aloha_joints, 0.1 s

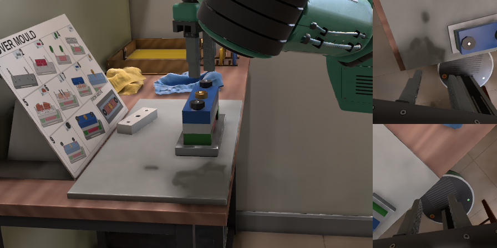R joints 128 33 -116 124 -65 71 98, 431 -108 1022, -1 0 -100, -32 -95 0, 43. L joints -32 104 56 139 116 -97 -127, 339 328 1066, -1 0 -100, -13 -99 0, 43. Torso joints 578. Base. Camera -40 1187 1298, 41 -85 -34, -91 -42 -3
[-0.557, 1.808, 0.984, 2.423, 2.018, -1.687, -2.220, 0.39, 2.227, 0.580, -2.016, 2.166, -1.127, 1.242, 1.711, 0.39, 0.578, 0.000, 0.000, 0.000]

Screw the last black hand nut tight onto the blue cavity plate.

done
